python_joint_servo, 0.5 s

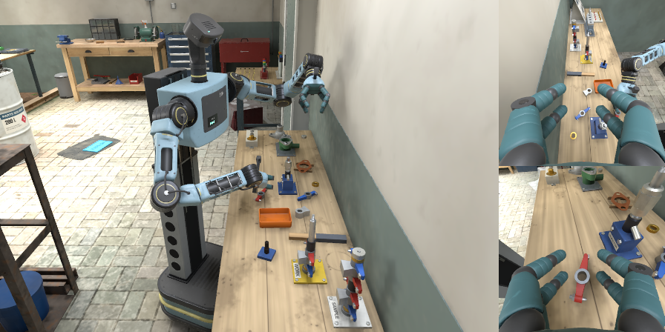R joints 17 45 -47 119 86 -60 31, 317 -9 76, -15 79 -59, 98 19 0, 43, tips 19 -30 131, 19 29 131, -19 30 131, -19 -29 131. L joints 58 47 -27 110 98 -83 73, 488 118 381, 27 -74 -62, -94 -34 0, 43, tips 19 29 131, 19 -30 131, -19 -30 131, -19 30 131. Torso joints 712. Base. Camera 780 -1151 800, -36 81 -46, 91 40 -1
right.servo_j([0.289, 0.784, -0.814, 2.077, 1.508, -1.050, 0.539])
right.gripper.move(0.043)
right.move_thumb(0.019, -0.030, 0.131)
right.move_index(0.019, 0.029, 0.131)
right.move_middle(-0.019, 0.030, 0.131)
right.move_ring(-0.019, -0.029, 0.131)
left.servo_j([1.013, 0.828, -0.468, 1.924, 1.708, -1.446, 1.271])
left.gripper.move(0.043)
left.move_thumb(0.019, 0.029, 0.131)
left.move_index(0.019, -0.030, 0.131)
left.move_middle(-0.019, -0.030, 0.131)
left.move_ring(-0.019, 0.030, 0.131)
torso.move(0.712)
base.move(0.000, 0.000, 0.000)

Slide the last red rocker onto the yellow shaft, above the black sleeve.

right.servo_j([0.247, 0.726, -0.863, 1.968, 1.464, -0.992, 0.452])
right.gripper.move(0.019)
right.move_thumb(0.019, -0.017, 0.131)
right.move_index(0.019, 0.016, 0.131)
right.move_middle(-0.019, 0.017, 0.131)
right.move_ring(-0.019, -0.016, 0.131)
left.move_index(0.019, -0.029, 0.131)
left.move_middle(-0.019, -0.031, 0.131)
